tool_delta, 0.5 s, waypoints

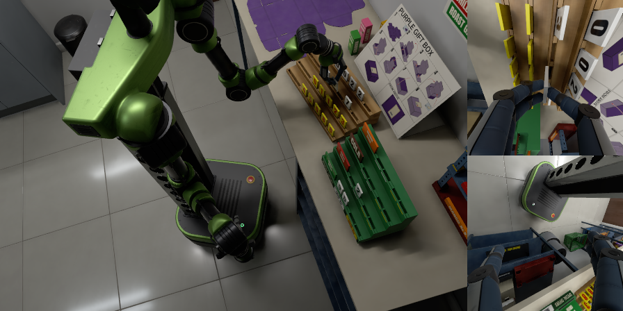R -162 1285 313, -8 87 49, -37 -48 80, 126, tips 0 -75 146, 12 74 147, -12 74 147. L 212 1196 891, 18 96 -23, 92 -8 38, 1, tips 0 10 144, 12 -9 146, -12 -8 146. Base. Camera 2210, -13 89 44, 99 15 0

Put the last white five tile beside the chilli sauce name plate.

R500499500m500500500 L305415507510494508499t500488494i500509496m500509496 B500500500
